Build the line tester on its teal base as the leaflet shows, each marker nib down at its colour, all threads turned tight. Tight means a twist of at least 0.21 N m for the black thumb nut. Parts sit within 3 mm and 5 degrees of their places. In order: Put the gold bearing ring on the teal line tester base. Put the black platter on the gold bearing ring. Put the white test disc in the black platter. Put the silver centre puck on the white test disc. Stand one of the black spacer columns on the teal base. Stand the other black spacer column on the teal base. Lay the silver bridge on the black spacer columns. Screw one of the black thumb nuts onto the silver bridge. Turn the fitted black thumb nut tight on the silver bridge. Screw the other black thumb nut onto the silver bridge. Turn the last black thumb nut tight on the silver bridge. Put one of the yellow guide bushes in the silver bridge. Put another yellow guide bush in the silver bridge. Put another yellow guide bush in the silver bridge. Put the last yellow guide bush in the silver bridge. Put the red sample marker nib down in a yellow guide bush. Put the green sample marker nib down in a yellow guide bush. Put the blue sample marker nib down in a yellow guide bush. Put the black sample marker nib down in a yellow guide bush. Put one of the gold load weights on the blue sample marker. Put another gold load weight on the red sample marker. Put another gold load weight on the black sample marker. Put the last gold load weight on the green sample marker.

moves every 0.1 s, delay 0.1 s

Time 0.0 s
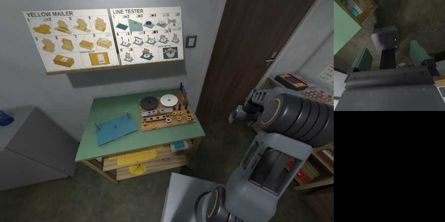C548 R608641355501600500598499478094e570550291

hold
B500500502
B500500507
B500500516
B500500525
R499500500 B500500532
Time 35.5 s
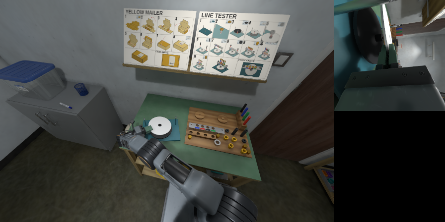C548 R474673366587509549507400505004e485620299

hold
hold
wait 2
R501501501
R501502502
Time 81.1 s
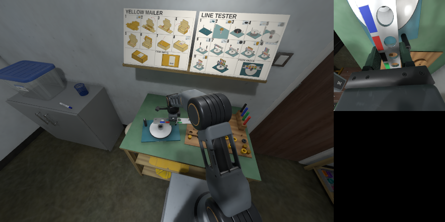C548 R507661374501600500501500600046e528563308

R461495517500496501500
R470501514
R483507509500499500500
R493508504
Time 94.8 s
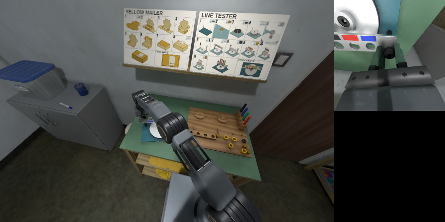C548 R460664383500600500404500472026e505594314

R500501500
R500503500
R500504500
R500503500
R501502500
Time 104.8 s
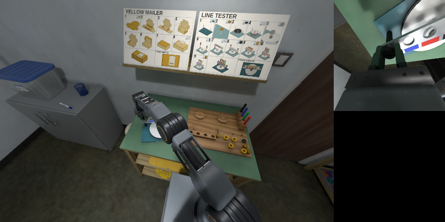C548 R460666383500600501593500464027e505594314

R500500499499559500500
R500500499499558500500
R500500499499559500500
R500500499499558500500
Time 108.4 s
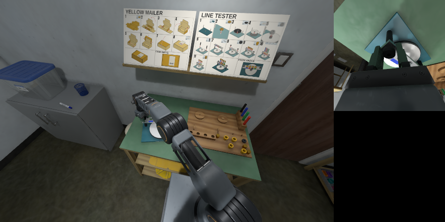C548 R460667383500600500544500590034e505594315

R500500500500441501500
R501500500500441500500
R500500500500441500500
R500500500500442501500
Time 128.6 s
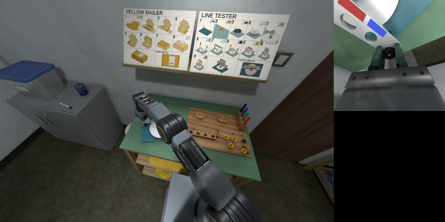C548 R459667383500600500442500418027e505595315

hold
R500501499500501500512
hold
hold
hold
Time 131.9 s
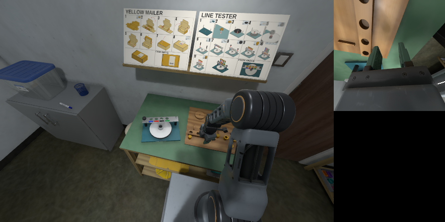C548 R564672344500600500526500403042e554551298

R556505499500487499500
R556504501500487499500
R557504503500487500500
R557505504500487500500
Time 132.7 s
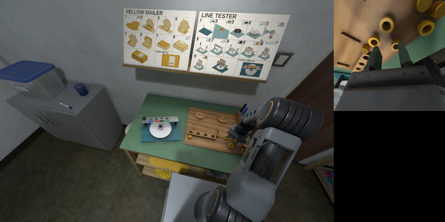C548 R611676345500600500560500420042e579561299

R554505510501488500500
R546509509501490499500
R537513507500492499500
R521513505500495499500
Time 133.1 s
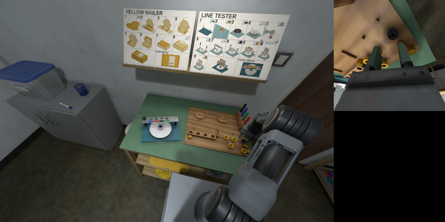C548 R632679348500600500572500430042e590571301

R509511502
R502506501
R500503500500500500500
hold
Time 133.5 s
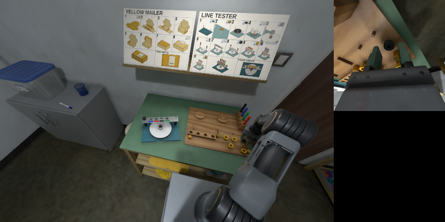C548 R637682349500600500574500433042e593577302

hold
hold
R500503500
R500508500
R500513501
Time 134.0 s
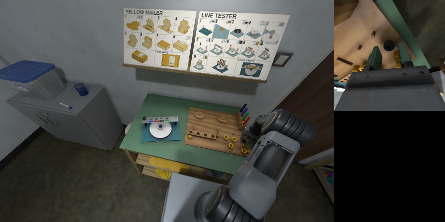C548 R636684349500600500574500433042e594577302

R500515501
R500513500
R500509500
R500504500
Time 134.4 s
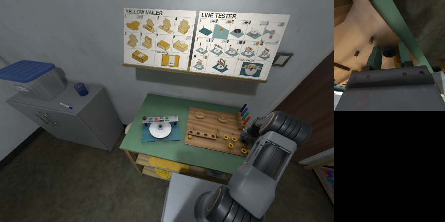C548 R636689349500600500574500433042e595581304

hold
hold
R500500500500500500474
hold
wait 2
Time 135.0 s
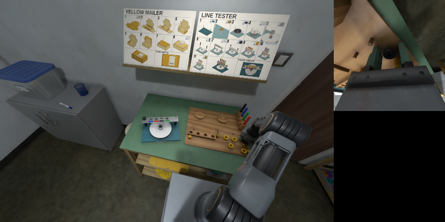C548 R636690349500600500574500433038e595582304

hold
hold
hold
hold
R500492500
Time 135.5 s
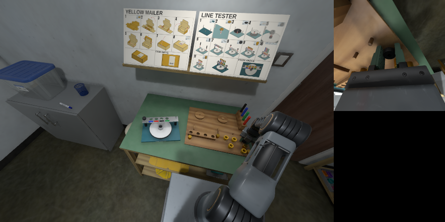C548 R636690349500600500574500433027e595582304

R499483500500499500500
R497471501500498500500
R494464502500494500500
R485468505500486500500
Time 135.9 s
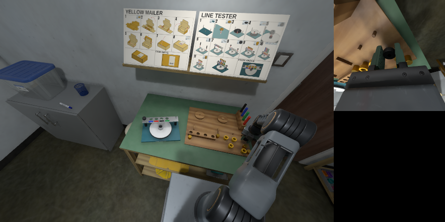C548 R636681350500600500575500434027e593577303

R474478507500477500500
R466488510500469500500
R462493512500465500500
R460496512500464501500
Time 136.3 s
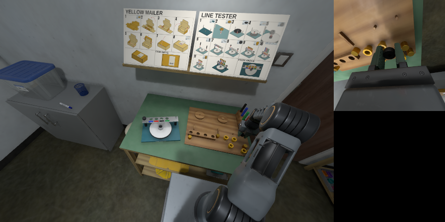C548 R624673353501600500594500466027e586568302

R459496512500463501500
R460495512500463500500
R460495512500463500500
R460496511500464501500
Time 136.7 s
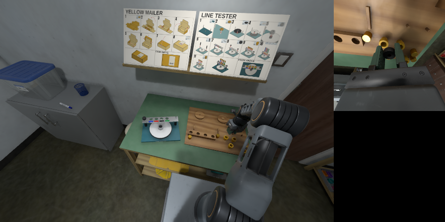C548 R607671358501600500598499519027e578564304

R461496511500464501500
R461495512500464500500
R460495512500463500500
R460495512500464501500
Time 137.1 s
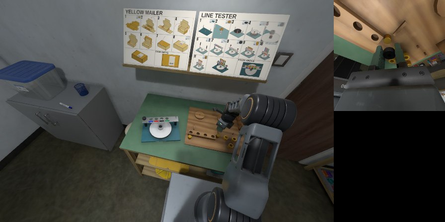C548 R590669363501600500575500566027e569562305

R460495512500464501500
R460496512501463501500
R461496512501463500500
R461496512500463500500
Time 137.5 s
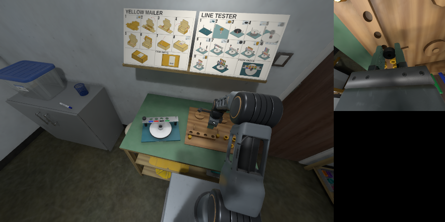C548 R574667368500600500531500595027e561560307

R460495512500464500500
R460495512500464501500
R460495511500464501500
R461496512500463501500
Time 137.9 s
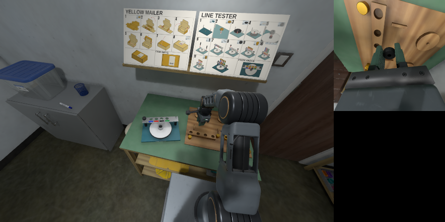C548 R557665373500600500478500597027e552561309

R461496512500463501500
R461496512500464501500
R460495512501464500500
R460496512501464500500
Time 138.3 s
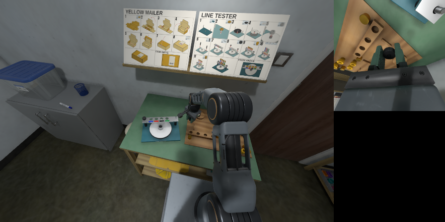C548 R540664378500600499431500573027e545563311

R460495512500463501500
R462496511500464501500
R465496510500467501500
R473497508500476500500
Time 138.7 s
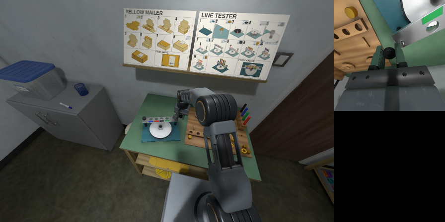C548 R523662383500600500404500528027e537566313

R482498506500484500500
R492499503500492500500
hold
hold
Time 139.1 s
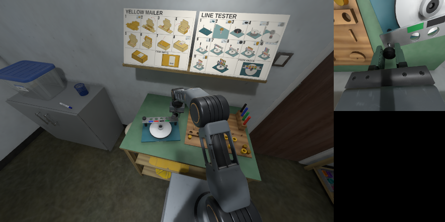C548 R517661385500600500400500508027e533569314

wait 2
R501502500501500500500
R501505500502500500500
R501507500
R500508500
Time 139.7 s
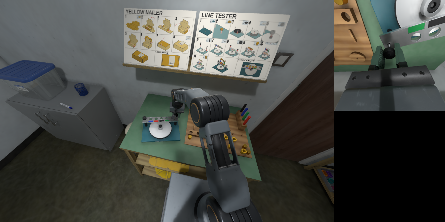C548 R517662385500600501400500508027e533569314

R500507500
R500504500
hold
hold
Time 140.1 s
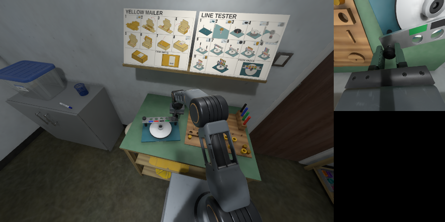C548 R517664386500600502400500508027e533570315

hold
R500502499
R500504499
R501504500
R501503500
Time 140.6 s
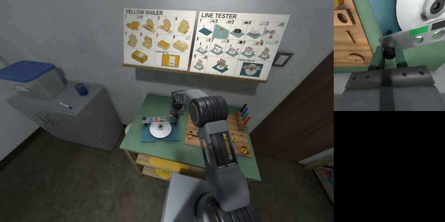C548 R517665385500600502400500508027e533570315

hold
R501501500
hold
hold
R501501499500518500500
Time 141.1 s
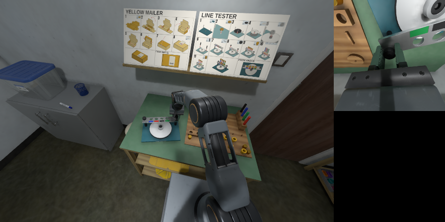C548 R517666386500600501400500508027e533571315

R500501499500536500500
R500500499500549500500
R501500499500556500500
R501501499500558501500
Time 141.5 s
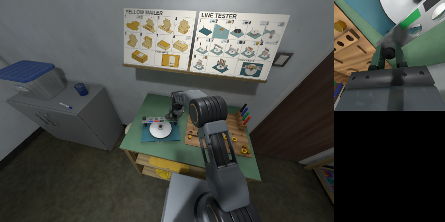C548 R517666385501600502418500557027e532571315

R501501499500559501500
R501501499500559501500
R501501499500559501500
R501501499501559501500
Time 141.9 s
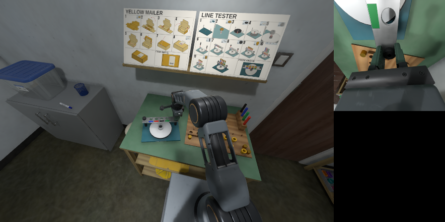C548 R517666385501600501488499599027e532571315

R501501499501559500500
R501501499500559500500
R501501499500559500500
R501501499500559500500
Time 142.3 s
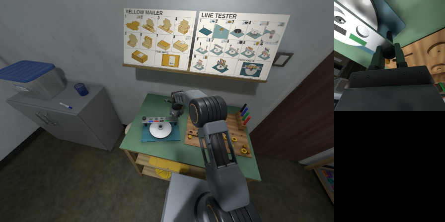C548 R517666386501600501566499575027e532571315

R501501499500559501500
R501501499500559501500
R501501499500560500500
R500501499500559501500
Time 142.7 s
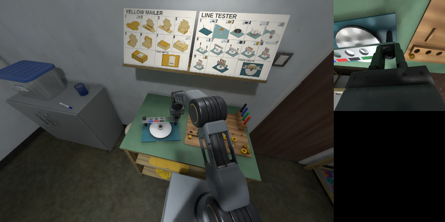C548 R517666386501600501600499500027e533571315

R500501499500559501500
R500501499500559501500
R500501499501559501500
R500501499501559501500
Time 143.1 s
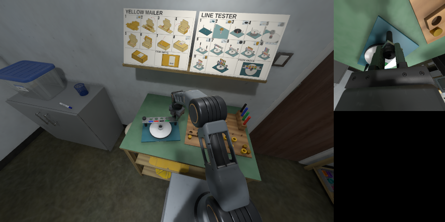C548 R517666386501600501566500425027e532571315

R500501499501559501500
R500501499501559501500
R500501499501559501500
R500501499501559501500
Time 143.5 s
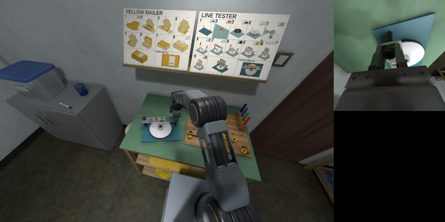C548 R517666385501600501488501401027e532571315

R500501499501558501500
R500501499500553501500
R500501499500545500500
R500501499500527500500
